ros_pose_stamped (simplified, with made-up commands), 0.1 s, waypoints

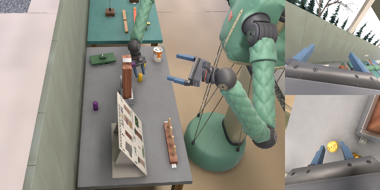R 689 -33 62, -20 33 -92, 85 53 0, 49. L 615 617 692, 89 -45 -7, -43 -88 22, 110. Camera 856 1574 1527, -8 -69 -72, -100 8 4
right_pose: {position: {x: 0.6892, y: -0.0331, z: 0.0623}, orientation: {x: -0.475, y: -0.858, z: -0.095, w: 0.172}}
right_gripper: {position: 0.0493}
left_pose: {position: {x: 0.6147, y: 0.6165, z: 0.6916}, orientation: {x: 0.726, y: -0.089, z: 0.641, w: 0.231}}
left_gripper: {position: 0.1100}

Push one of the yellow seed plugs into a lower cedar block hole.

right_pose: {position: {x: 0.6893, y: -0.0323, z: 0.0623}, orientation: {x: -0.471, y: -0.860, z: -0.095, w: 0.172}}
right_gripper: {position: 0.0263}
left_pose: {position: {x: 0.6151, y: 0.6169, z: 0.6914}, orientation: {x: 0.726, y: -0.090, z: 0.642, w: 0.231}}
